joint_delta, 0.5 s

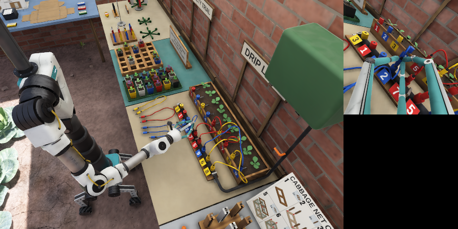R joints 16 26 -46 82 -22 0 137, 685 -24 92, 78 58 -23, 61 -79 7, 8, tips 0 -12 199, 7 7 198, -3 9 196. Torso joints 427. Base. Camera 436 -760 1156, 10 61 -79, 98 -18 -1

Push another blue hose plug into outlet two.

R489475522447503541470521t500527488i472481484m523480487 B500500500
